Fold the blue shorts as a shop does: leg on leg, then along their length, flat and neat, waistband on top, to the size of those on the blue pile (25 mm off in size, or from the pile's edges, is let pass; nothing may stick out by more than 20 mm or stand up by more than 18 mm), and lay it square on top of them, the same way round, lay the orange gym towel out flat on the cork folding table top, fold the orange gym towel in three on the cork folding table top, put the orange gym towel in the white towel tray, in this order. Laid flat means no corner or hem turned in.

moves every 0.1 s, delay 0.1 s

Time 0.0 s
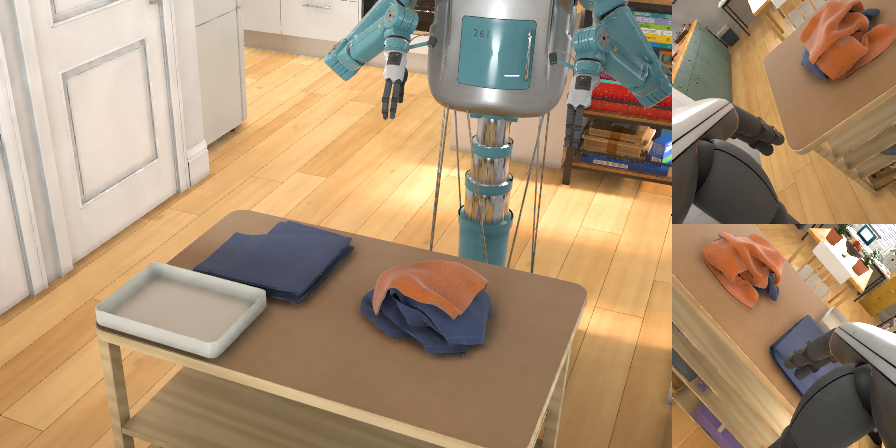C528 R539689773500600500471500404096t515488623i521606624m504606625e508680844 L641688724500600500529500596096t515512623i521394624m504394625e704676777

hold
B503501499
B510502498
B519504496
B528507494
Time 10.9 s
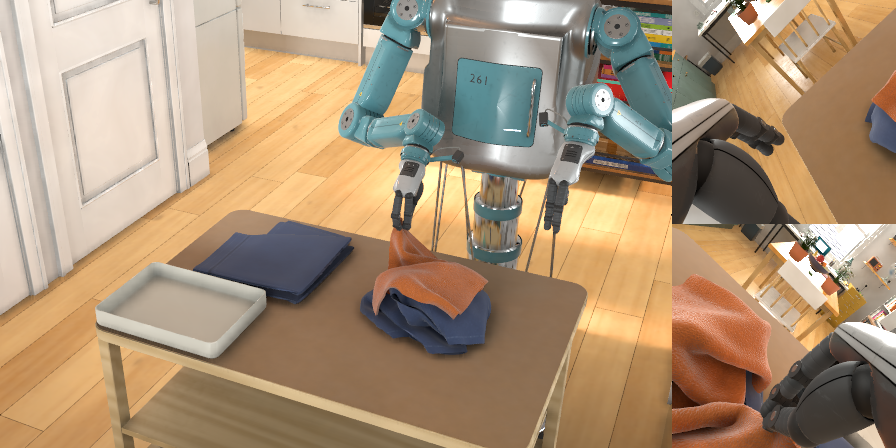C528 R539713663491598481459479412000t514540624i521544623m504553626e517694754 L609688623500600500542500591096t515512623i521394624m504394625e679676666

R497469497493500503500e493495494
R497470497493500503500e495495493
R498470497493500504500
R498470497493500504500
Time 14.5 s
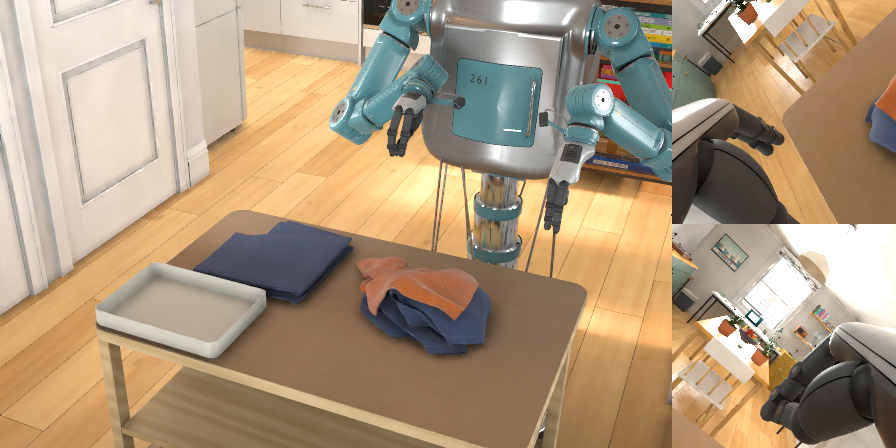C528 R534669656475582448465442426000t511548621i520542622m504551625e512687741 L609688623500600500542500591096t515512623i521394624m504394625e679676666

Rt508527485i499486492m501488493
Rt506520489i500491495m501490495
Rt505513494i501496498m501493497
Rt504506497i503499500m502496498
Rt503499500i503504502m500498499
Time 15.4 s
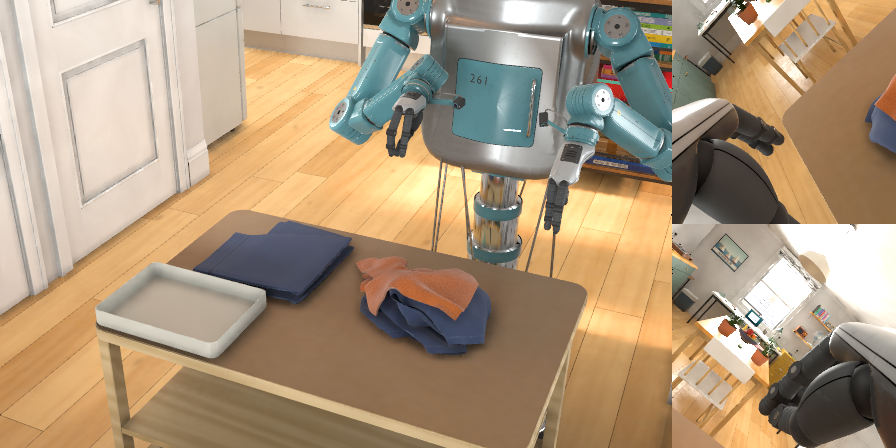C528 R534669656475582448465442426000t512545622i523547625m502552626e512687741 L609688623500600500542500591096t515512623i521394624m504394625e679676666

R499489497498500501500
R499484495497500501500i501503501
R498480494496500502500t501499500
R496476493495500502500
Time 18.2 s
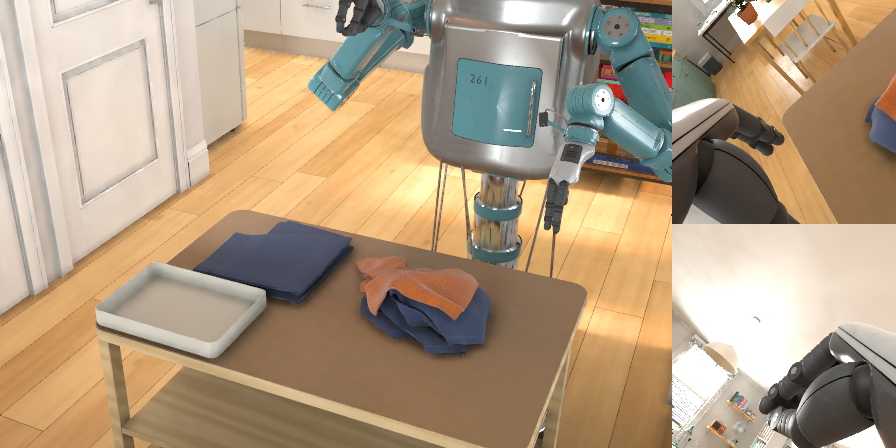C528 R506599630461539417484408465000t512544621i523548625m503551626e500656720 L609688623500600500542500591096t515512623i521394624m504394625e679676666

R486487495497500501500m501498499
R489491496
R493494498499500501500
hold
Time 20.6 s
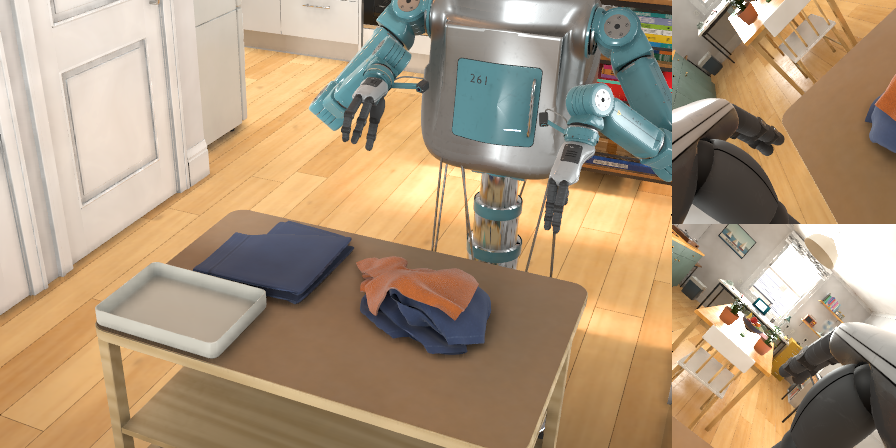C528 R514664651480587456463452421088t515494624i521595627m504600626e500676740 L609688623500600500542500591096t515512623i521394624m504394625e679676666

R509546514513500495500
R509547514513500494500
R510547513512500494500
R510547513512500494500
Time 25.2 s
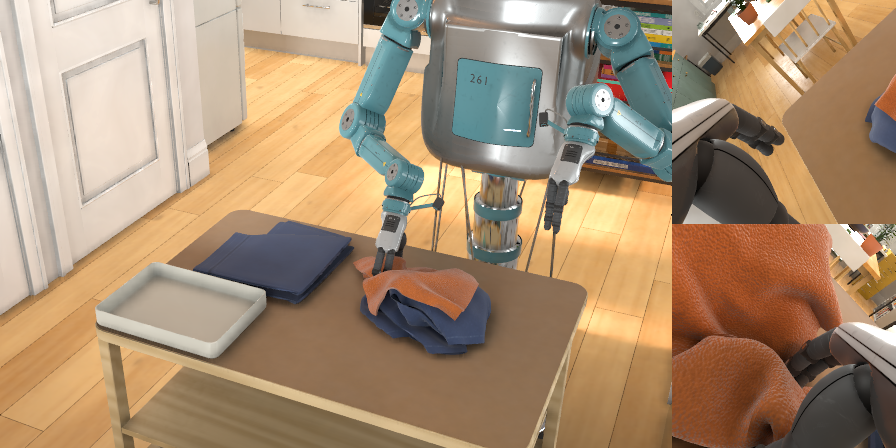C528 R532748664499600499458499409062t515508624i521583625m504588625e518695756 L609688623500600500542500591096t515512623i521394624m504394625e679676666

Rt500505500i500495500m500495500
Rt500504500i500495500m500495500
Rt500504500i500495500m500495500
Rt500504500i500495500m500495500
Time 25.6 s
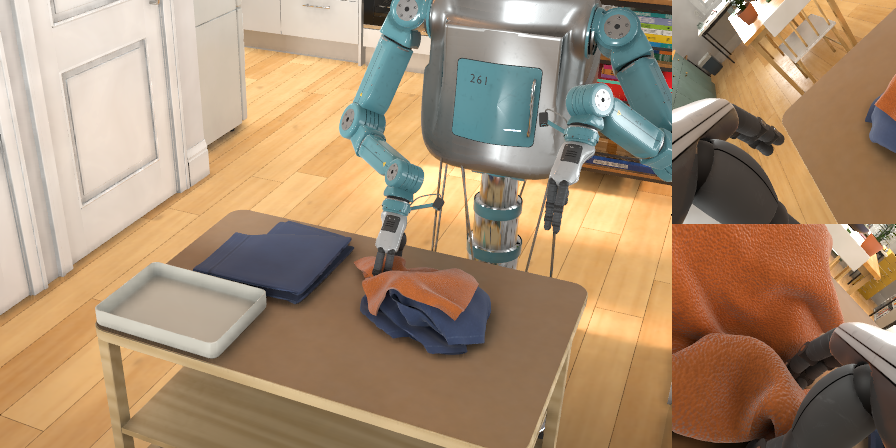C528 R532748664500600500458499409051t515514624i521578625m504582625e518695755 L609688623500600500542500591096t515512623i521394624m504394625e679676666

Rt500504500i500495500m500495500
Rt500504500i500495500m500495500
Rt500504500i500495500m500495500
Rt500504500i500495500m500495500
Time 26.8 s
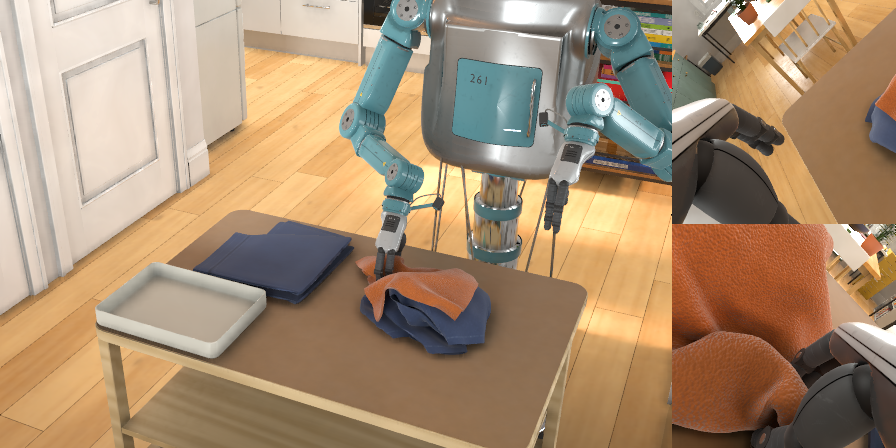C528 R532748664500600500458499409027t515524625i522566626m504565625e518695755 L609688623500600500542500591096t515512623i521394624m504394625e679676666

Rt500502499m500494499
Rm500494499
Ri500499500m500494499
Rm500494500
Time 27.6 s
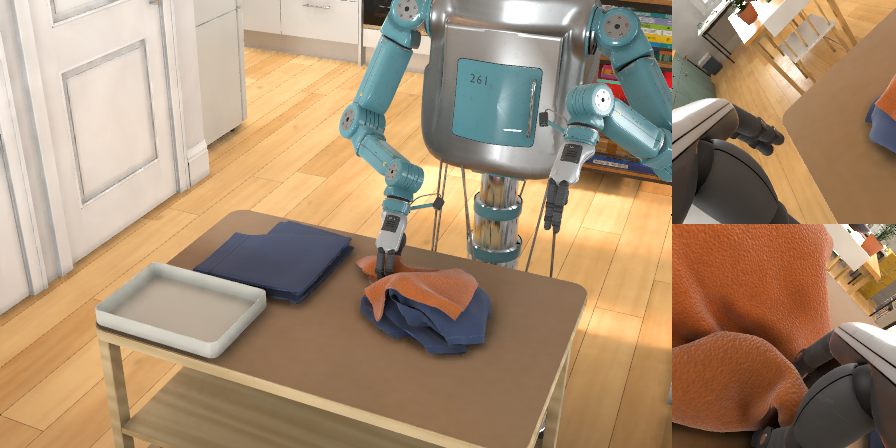C528 R532748664500600500458499409023t515523625i521565626m504557626e518695755 L609688623500600500542500591096t515512623i521394624m504394625e679676666

Rt502517496i500490497m501494497
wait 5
Rt501512497
hold
hold
Ri499493498m500495498
hold
hold
hold
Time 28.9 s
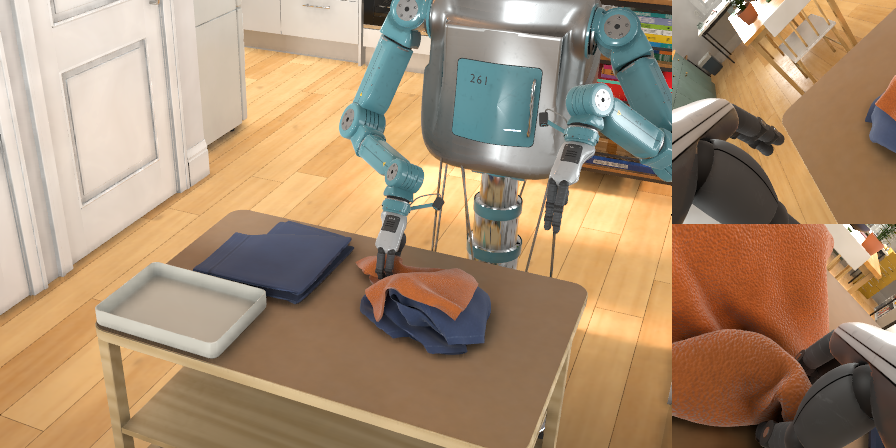C528 R532748664500600500458500409014t515529624i520561624m504555625e518695755 L609688623500600500542500591096t515512623i521394624m504394625e679676666

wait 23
R500495500
R500489500
R499481499
R499475498
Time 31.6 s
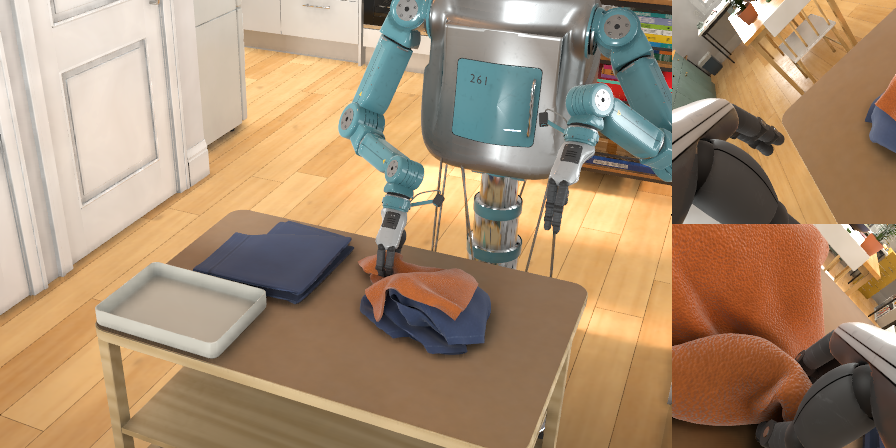C528 R532745664500600500458500409013t515529624i520560624m504555625e517695756 L609688623500600500542500591096t515512623i521394624m504394625e679676666

R499468498
R499462497499500500500
R499460496496500502500e491494494
R499460497494500503500
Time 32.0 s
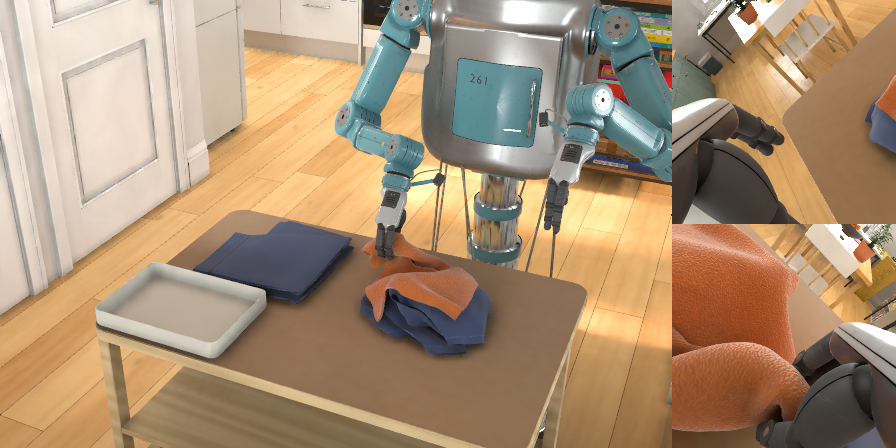C528 R531731663499600498458498409013t515529624i520561624m504555625e515693754 L609688623500600500542500591096t515512623i521394624m504394625e679676666

R499460496493500503500i500493498
R499461495493500503500
R498462493493500504500
R498461492492500504500t501512497
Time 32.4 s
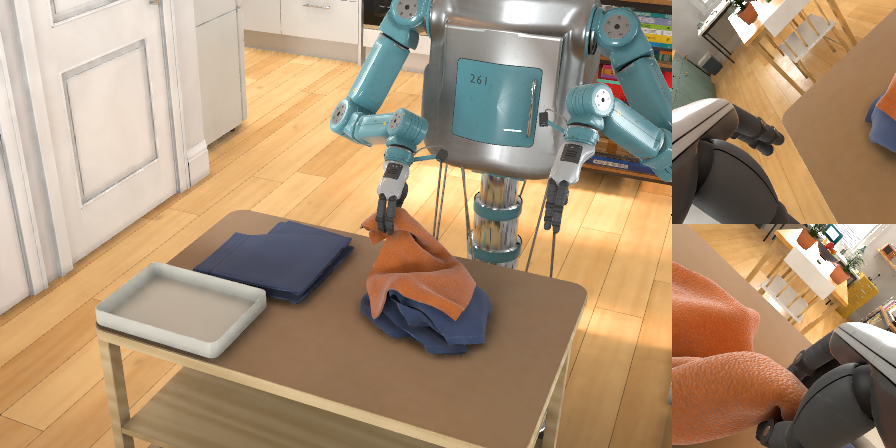C528 R530712660494599487458485410013t515530624i521561625m504555625e512690751 L609688623500600500542500591096t515512623i521394624m504394625e679676666

R498461492492500504500
R497461491492500504500m500495498e495491487
R497462490493500503500e495490486
R497463490493500503500i500492498e496491485
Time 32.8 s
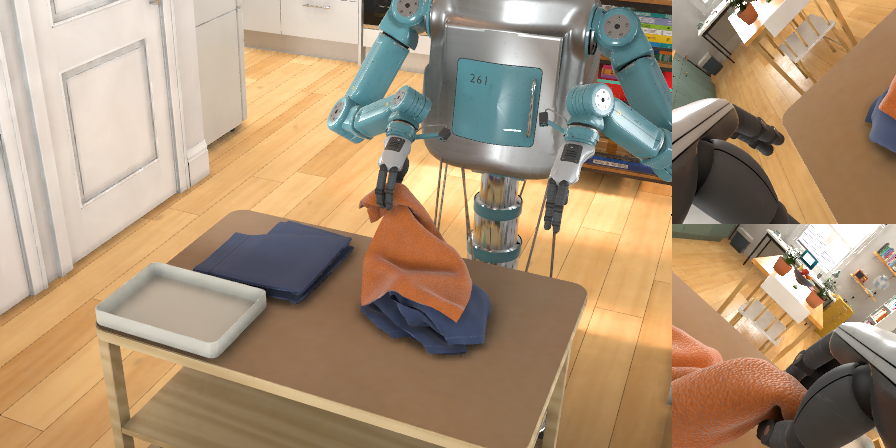C528 R529697657489597477459474412012t515531623i521561625m504556625e510688747 L609688623500600500542500591096t515512623i521394624m504394625e679676666

R498462490492500504500e497492484
R497462490492500504500m500494498e497491484
R497462489492500503500e498489484
R497463489492500503500t502511497e498489484
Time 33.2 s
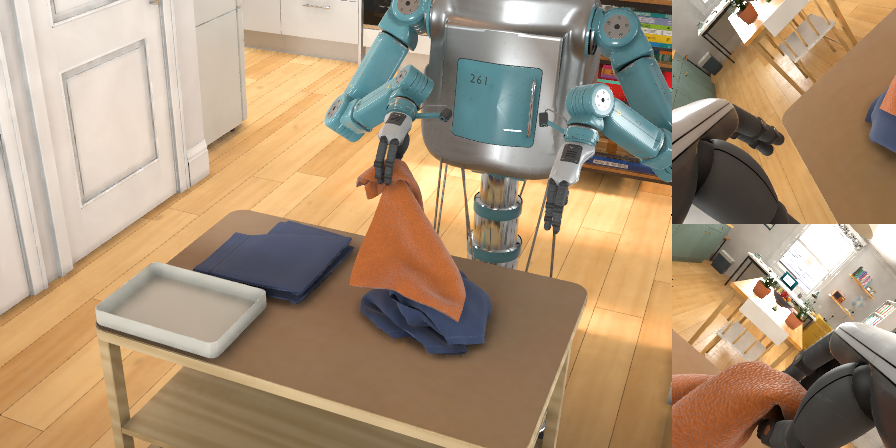C528 R528681652484593466461463416012t515531623i521561625m504556626e509684741 L609688623500600500542500591096t515512623i521394624m504394625e679676666

R497463490492500504500i499491497m501493497e498488484
R496463490492500504500e498487484
R496462489492500504500e498486484
R497462489492500504500m500494497e498486484
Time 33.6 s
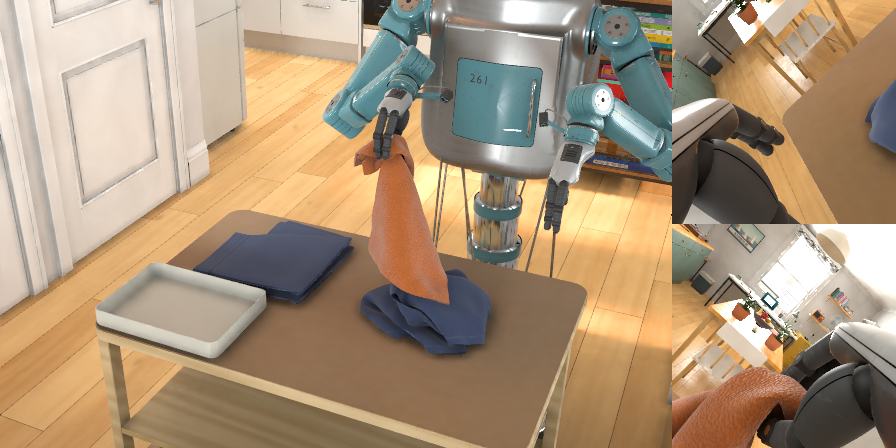C528 R526663646479587455464450421011t515531623i521561625m505555626e508678732 L609688623500600500542500591096t515512623i521394624m504394625e679676666

R497462490492500504500e498486484
R496463490492500503500e498485485
R493463491492500503500
R491463492493500503500
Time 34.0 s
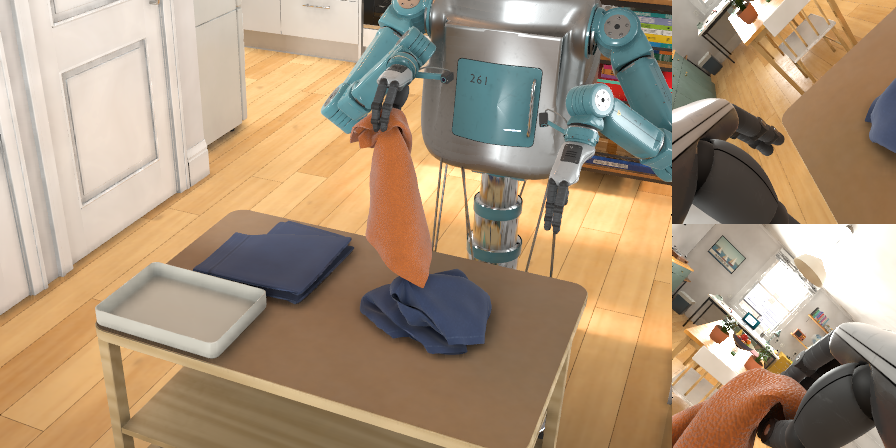C528 R524649642475581447466441427011t515532623i520561625m504555626e507673727 L609688623500600500542500591096t515512623i521394624m504394625e679676666

R487463493493500503500
R484464494493500503500
R482466495493500503500
R481466495494500503500
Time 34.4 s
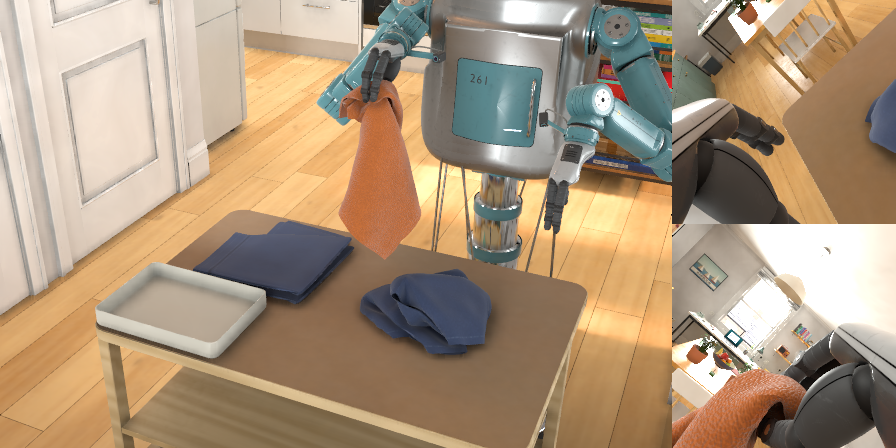C528 R517631639471573439469432433011t515532623i520561625m504555626e504665722 L609688623500600500542500591096t515512623i521394624m504394625e679676666

R480467496494500503500
R480468496494500503500e488483499
R481472497494500502500
R484476497495500502500
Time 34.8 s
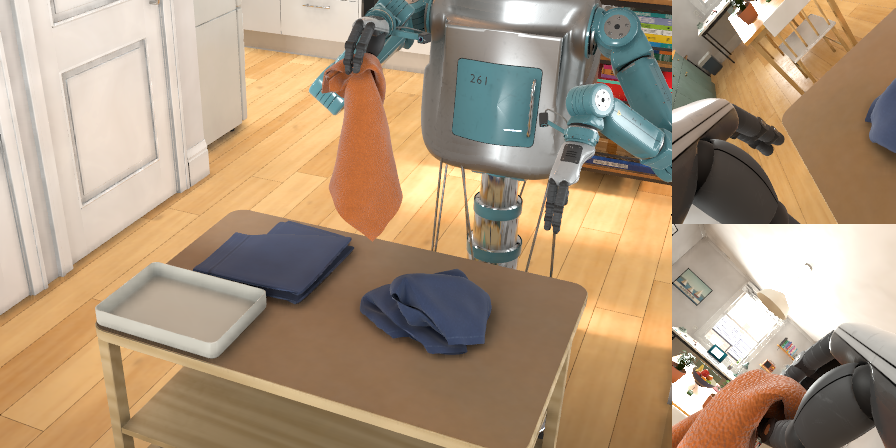C528 R509618637469567433472426439011t515532623i520561625m504555626e500658721 L609688623500600500542500591096t515512623i521394624m504394625e679676666

R488482498496500502500
R492488498
R496494499
R499497500499500500500
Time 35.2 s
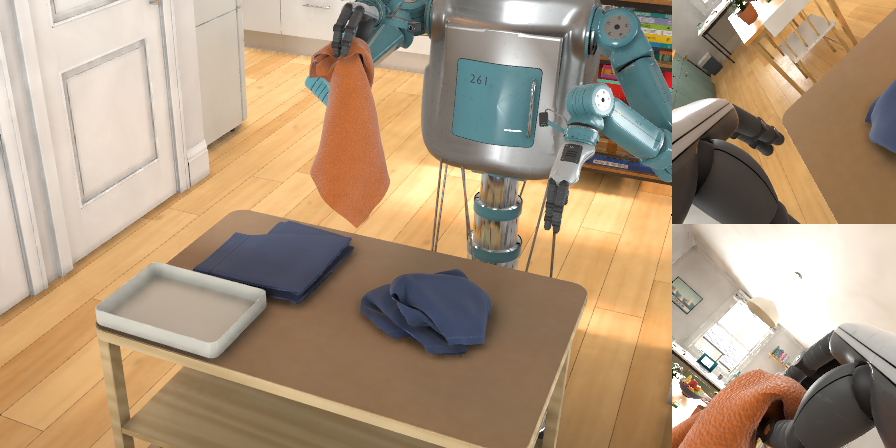C528 R505612636468565431473424441011t515532623i520561625m504555626e498655721 L609688623500600500542500591096t515512623i521394624m504394625e679676666

hold
hold
hold
hold
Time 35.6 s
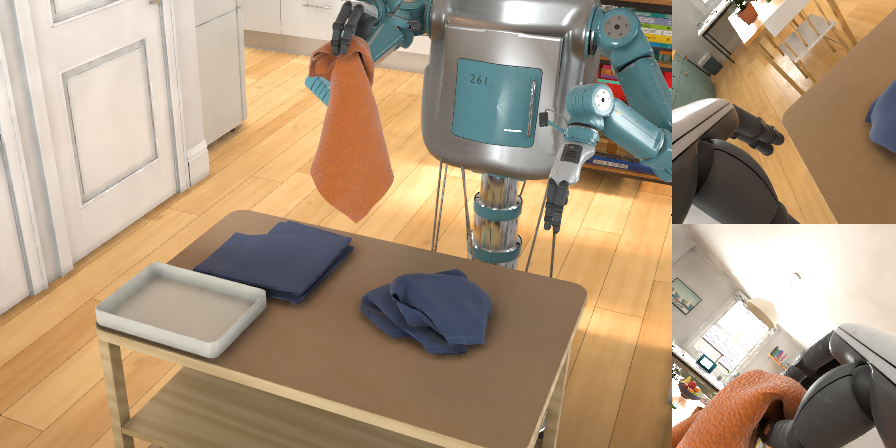C528 R505612636468564431473423442011t515532623i520561625m504555626e498655721 L609688623500600500542500591096t515512623i521394624m504394625e679676666

hold
hold
hold
hold
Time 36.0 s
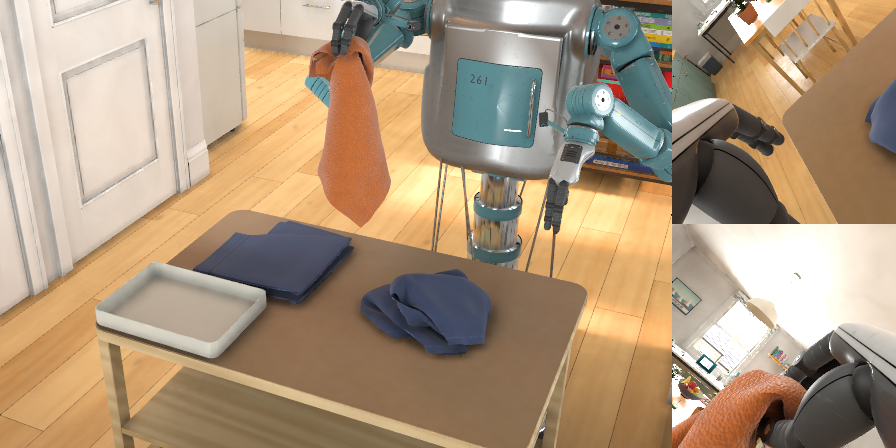C528 R505612636468564431473423442011t515532623i520561625m504555626e498655721 L609688623500600500542500591096t515512623i521394624m504394625e679676666

R500500500
hold
hold
hold
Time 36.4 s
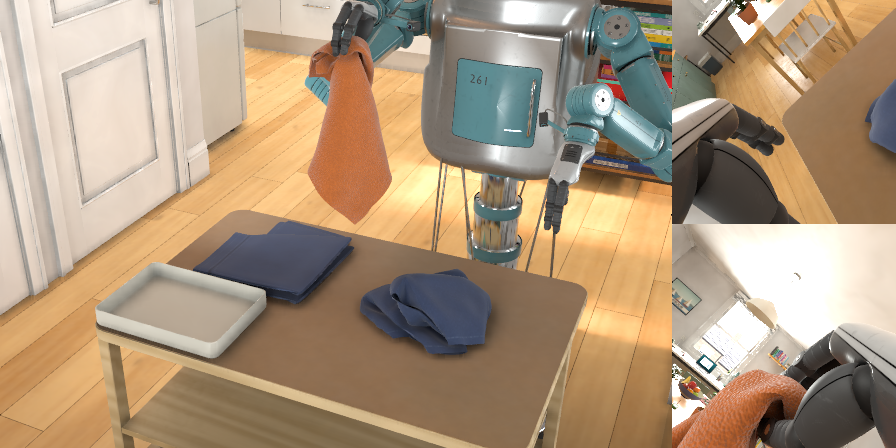C528 R505612636468564431473423442011t515532623i520561625m504555626e498655721 L609688623500600500542500591096t515512623i521394624m504394625e679676666

hold
hold
hold
hold
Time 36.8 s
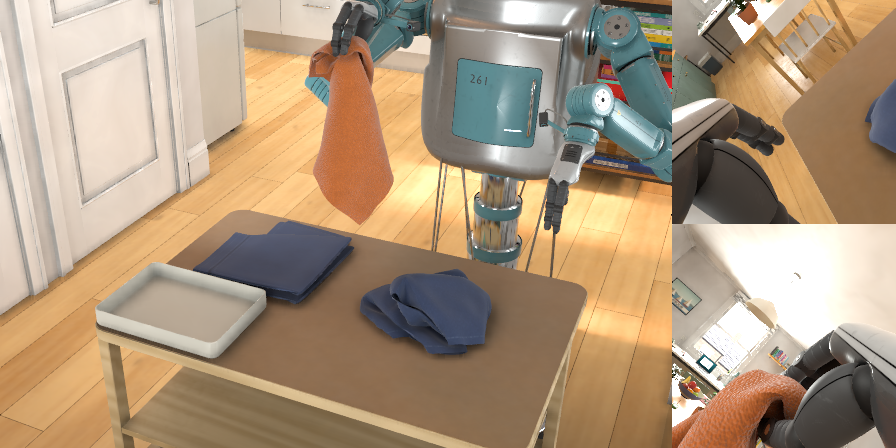C528 R505612636468564431473423442011t515532623i520561625m504555626e498655721 L609688623500600500542500591096t515512623i521394624m504394625e679676666

hold
hold
hold
hold
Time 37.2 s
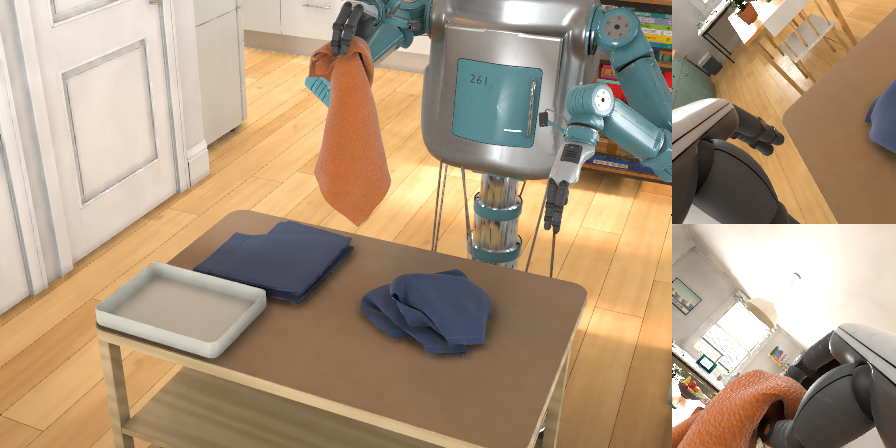C528 R505612636468564431473423442011t515532623i520561625m504555626e498655721 L609688623500600500542500591096t515512623i521394624m504394625e679676666

hold
hold
hold
hold
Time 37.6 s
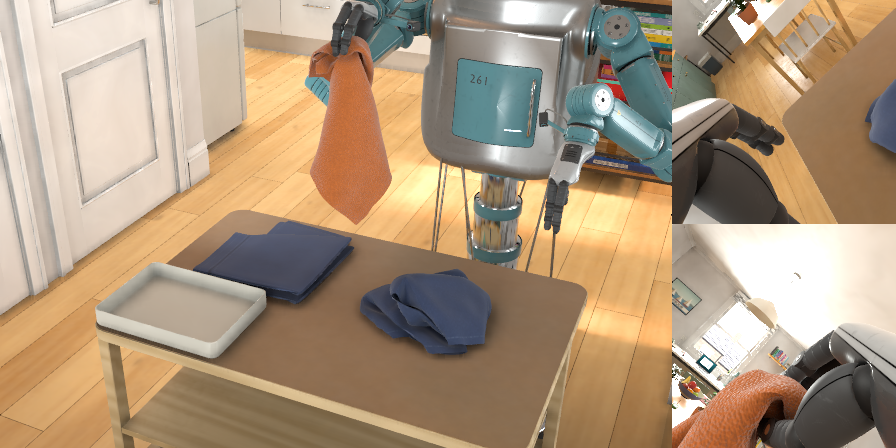C528 R505612636468564431473423442011t515532623i520561625m504555626e498655721 L609688623500600500542500591096t515512623i521394624m504394625e679676666

hold
hold
hold
hold
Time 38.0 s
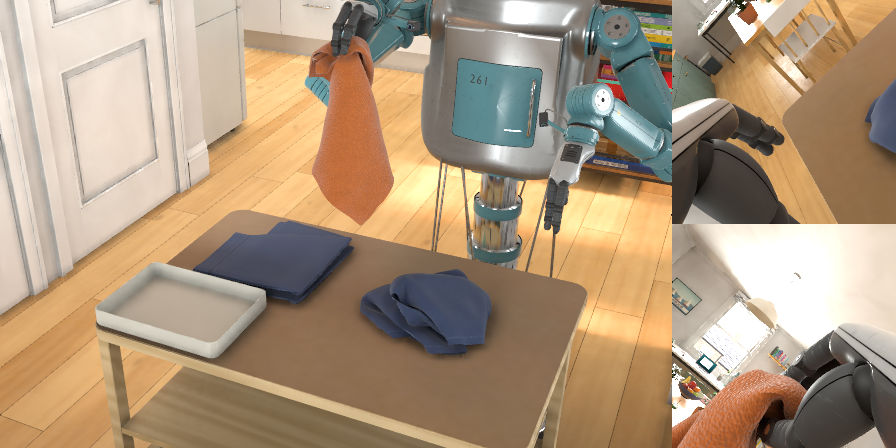C528 R505612636468564431473423442011t515532623i520561625m504555626e498655721 L609688623500600500542500591096t515512623i521394624m504394625e679676666

hold
hold
hold
hold
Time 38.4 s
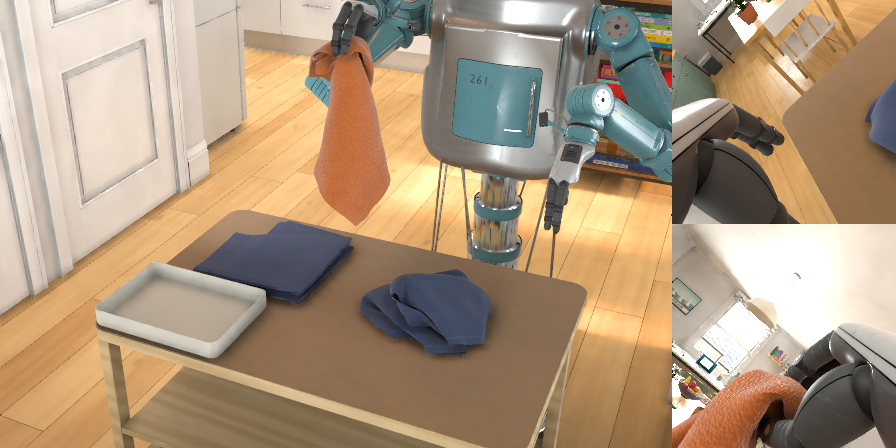C528 R505612636468564431473423442011t515532623i520561625m504555626e498655721 L609688623500600500542500591096t515512623i521394624m504394625e679676666

hold
hold
hold
hold
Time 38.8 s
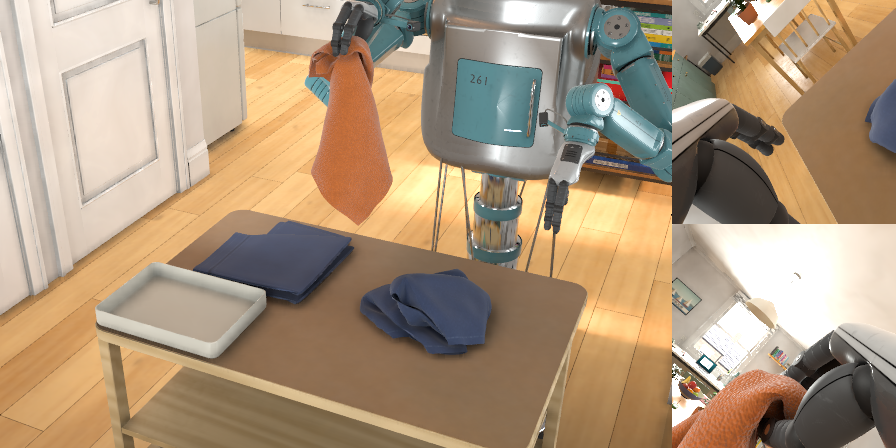C528 R505612636468564431473423442011t515532623i520561625m504555626e498655721 L609688623500600500542500591096t515512623i521394624m504394625e679676666

hold
hold
hold
hold
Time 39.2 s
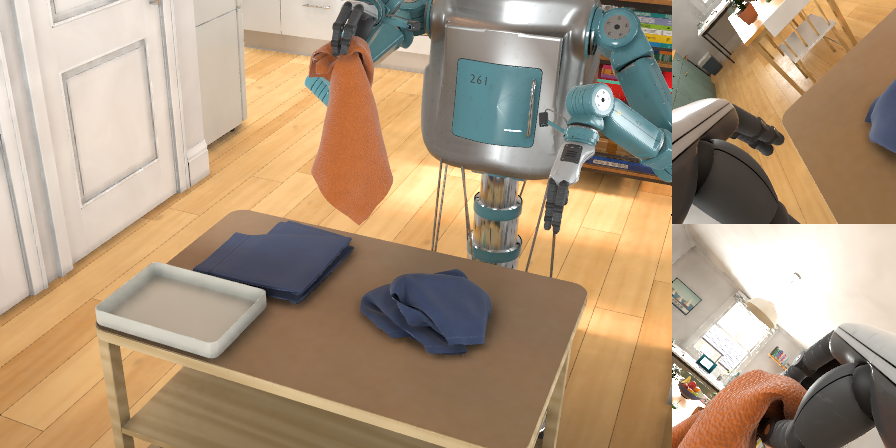C528 R505612636468564431473423442011t515532623i520561625m504555626e498655721 L609688623500600500542500591096t515512623i521394624m504394625e679676666

hold
hold
hold
hold
R497500497
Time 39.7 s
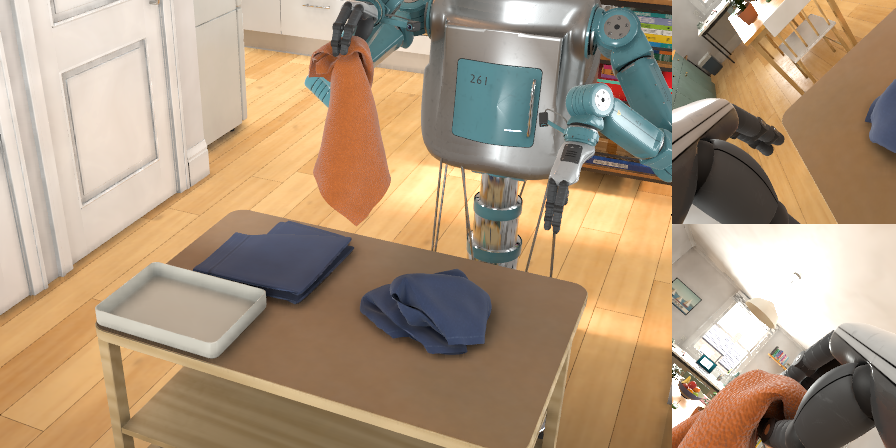C528 R505612636468564431473423442011t515532623i520561625m504555626e498655721 L609688623500600500542500591096t515512623i521394624m504394625e679676666

R493500493
R489500489499500501500
R486499485
R482499481498500501500
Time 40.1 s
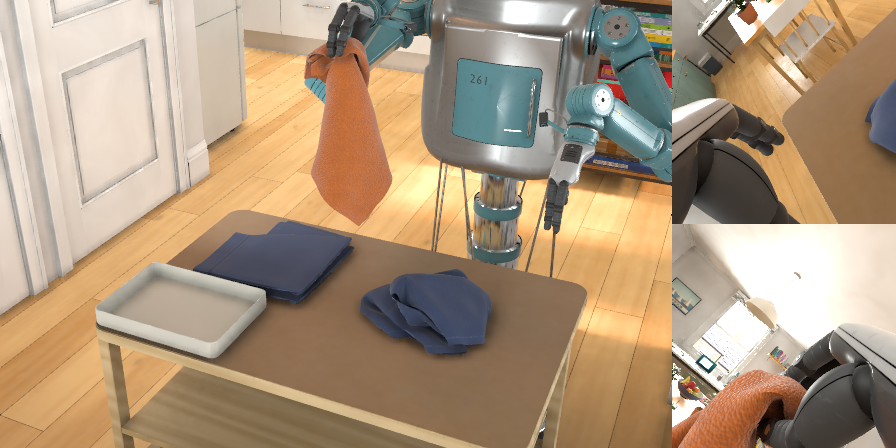C528 R502612632467564430473423442011t515532623i520561625m504555626e498654721 L609688623500600500542500591096t515512623i521394624m504394625e679676666

R480499478
R479500477498500500500
R478500477498500501500
R478499477497500501500
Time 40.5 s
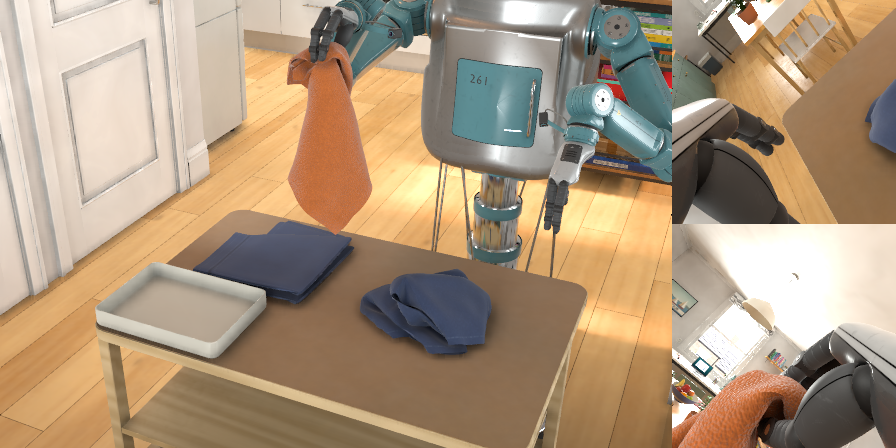C528 R493612623467562429474422443011t515532623i520561625m504555626e498652719 L609688623500600500542500591096t515512623i521394624m504394625e679676666

R478499477
R478499476498500501500
R478499476498500501500
R478499477498500501500
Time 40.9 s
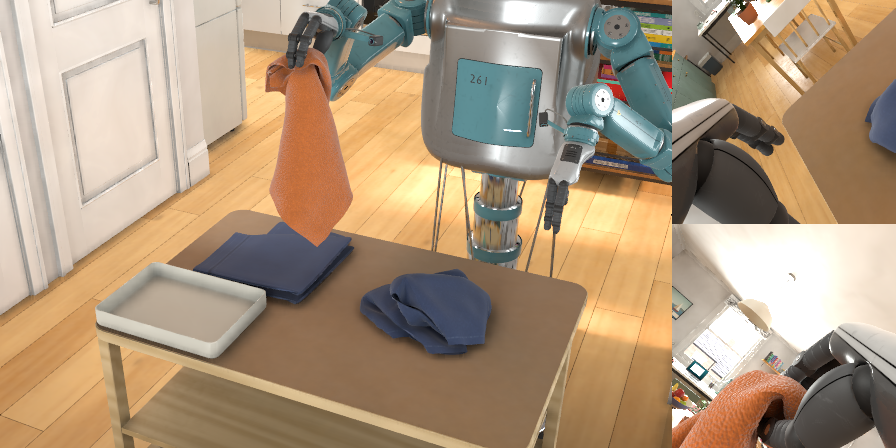C528 R484611613466560428475420445011t515532623i520561625m504555626e500647716 L609688623500600500542500591096t515512623i521394624m504394625e679676666

R479499478498500501500
R482499480498500501500
R485499483498500501500
R488499487
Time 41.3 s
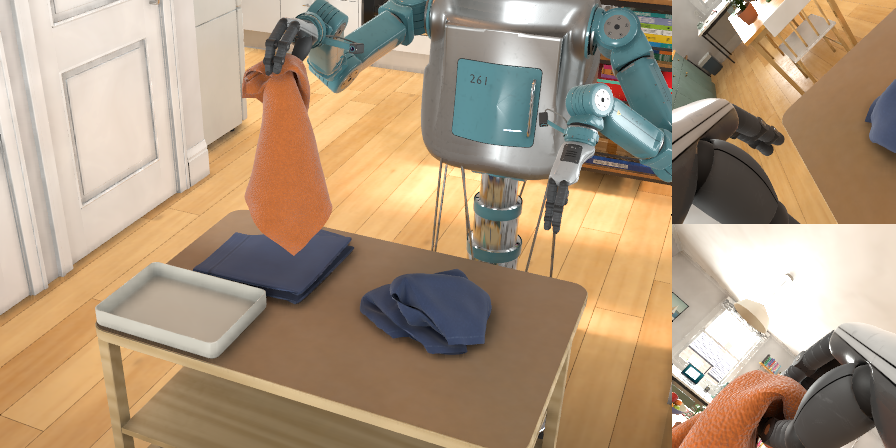C528 R476611604466559427475419447011t515532623i520561625m504555626e501643713 L609688623500600500542500591096t515512623i521394624m504394625e679676666

R492500491
R496500496
R499500499499501500500
hold
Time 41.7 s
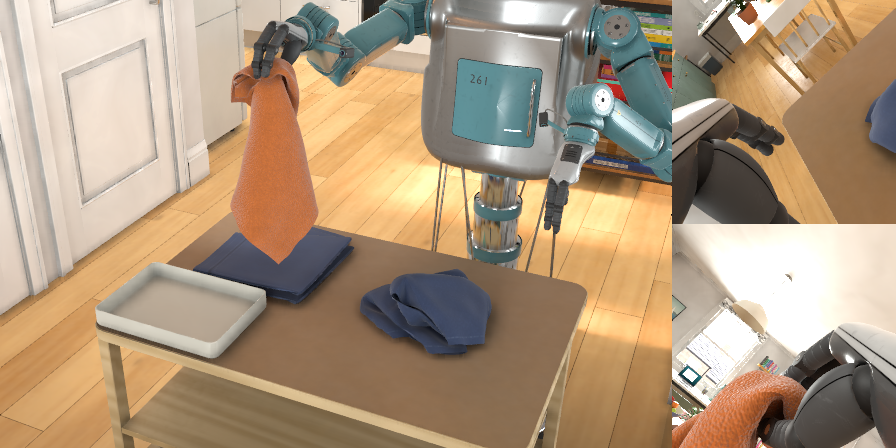C528 R472611600466558426476418447011t515532623i520561625m504555626e503639711 L609688623500600500542500591096t515512623i521394624m504394625e679676666

hold
hold
hold
hold
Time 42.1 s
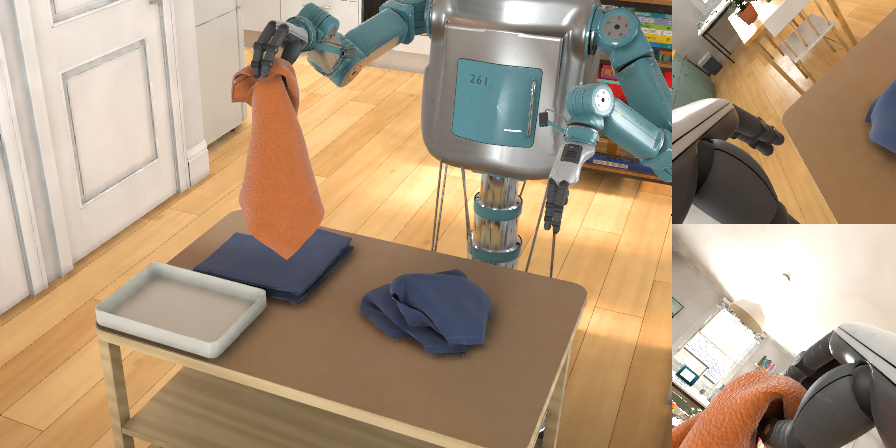C528 R472611600465558426475418448011t515532623i520561625m504555626e503639711 L609688623500600500542500591096t515512623i521394624m504394625e679676666

hold
hold
R500501500 L500501500
R499506500e499505500 L500506500e499506501
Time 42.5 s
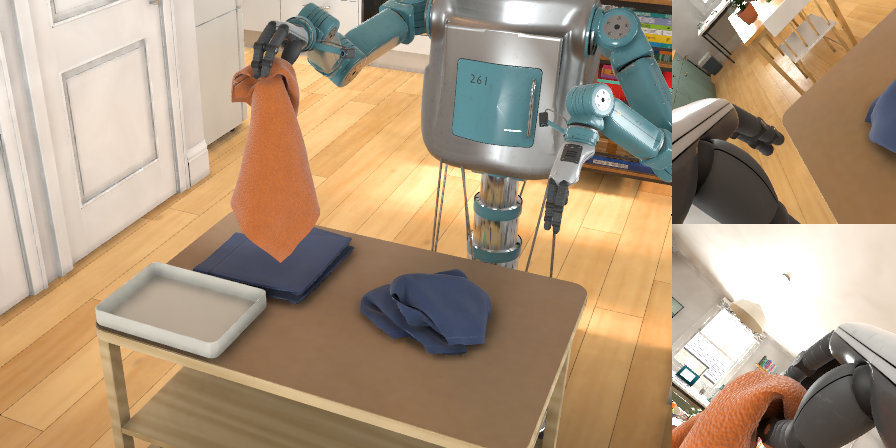C528 R472611600465558426475418448011t515532623i520561625m504555626e503639711 L609688623500600500542500591096t515512623i521394624m504394625e679676666

R499512499e500514498 L500512500e498514501
R499519499e501523496 L500518500e497521499
R500524499e502530495 L500523499e498525499
R500528499e501533496 L500527499e499527501
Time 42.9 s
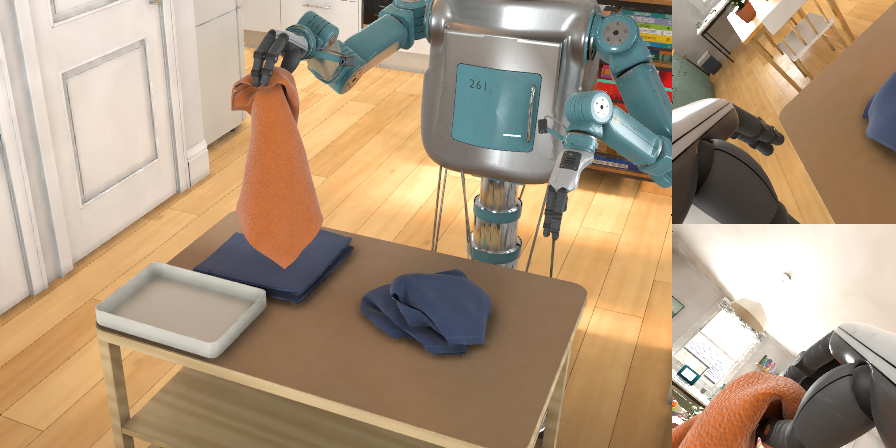C528 R472617600465558426475418448011t515532623i520561625m504555626e503648710 L609694623500600500542500591096t515512623i521394624m504394625e679684667

R500526499e501531496 L499526500e499526500
R499523500e500528496 L499523501e498524499
R500521500e499527496 L500521500e498523498
R500521500e499527496 L500521500e499523498
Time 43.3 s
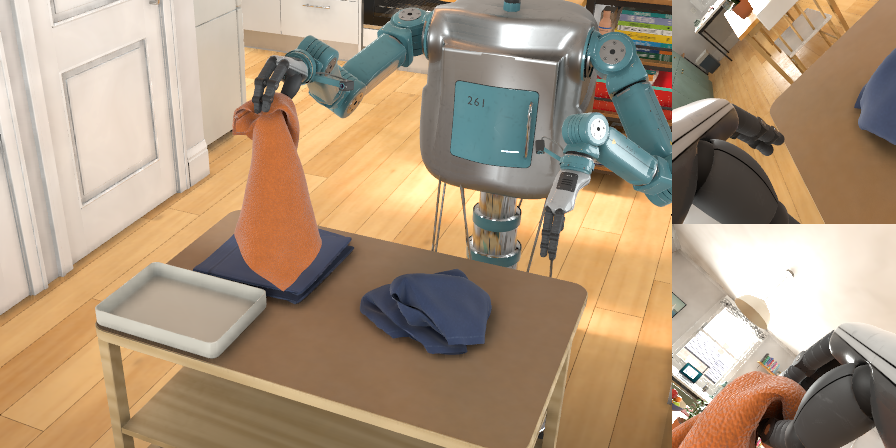C528 R472628600465558426475418448011t515532623i520561625m504555626e503661708 L609705623500600500542500591096t515512623i521394624m504394625e678695667

R500520500e499526495 L500520500501500500500e498523497
R500520500e499526495 L501520500e498523497
R500520500500500500500e499526495 L500521500e499523497
R500521500e499526495 L500522500e499523497
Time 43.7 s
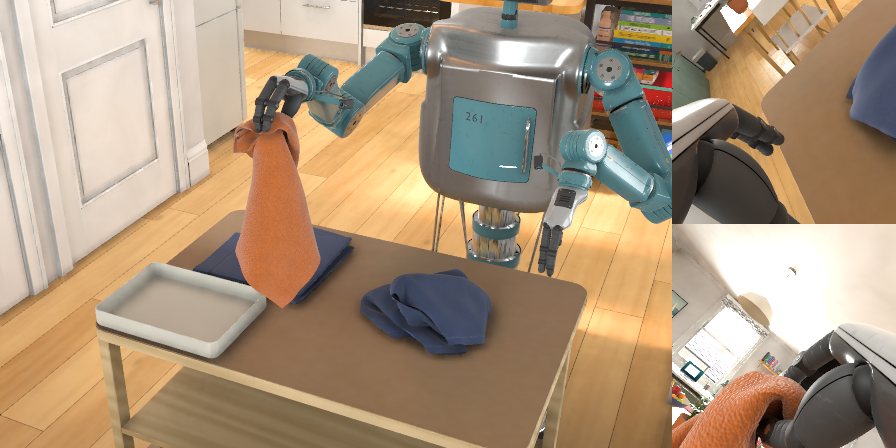C528 R472636600465558426475418448011t515532623i520561625m504555626e503669707 L609712623500600501542499591096t515512623i521394624m504394625e678702666

R500520500e499526495 L500520499e499523497
R500520500e499527495 L500520500e498523497
R500520500e499527495 L500521500e499524498
R501520500e499527495 L500520500e499524497
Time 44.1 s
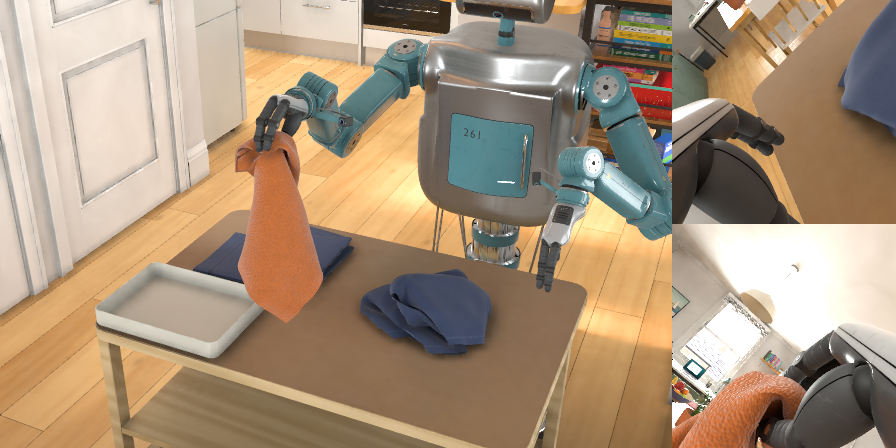C528 R472645600465558426475418448011t515532623i520561625m504555626e502681705 L609722623500600501542499591096t515512623i521394624m504394625e678712665

R500519501e499527495 L500519500e498524497
R500514501e499525494 L500515501499500500500e497523495
R501509502e499519493 L500510501e496519494
R501502502e501510496 Le497510496
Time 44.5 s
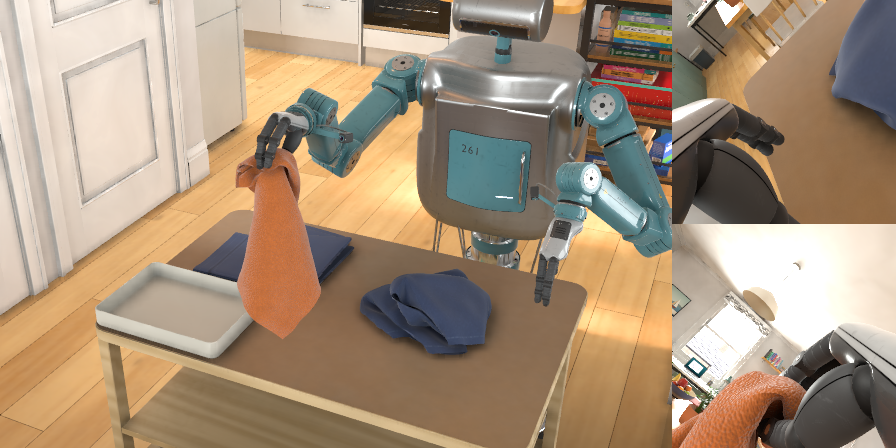C528 R472653600465558426475418448011t515532623i520561625m504555626e502692703 L609729623500600500542500591096t515512623i521394624m504394625e677722663

R500498501499500501500e502503498
hold
hold
R500502499
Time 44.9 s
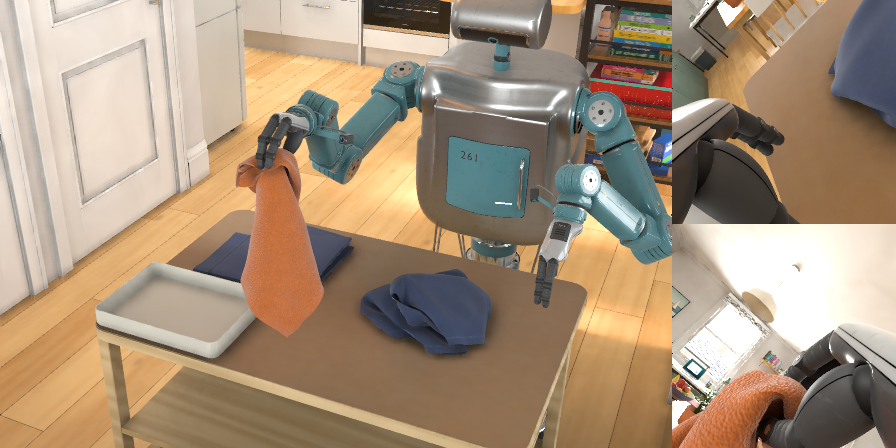C528 R472653601465557426476418448011t515532623i520561625m504555626e502694701 L609730624500600500542500591096t515512623i521394624m504394625e676725662

hold
hold
hold
hold
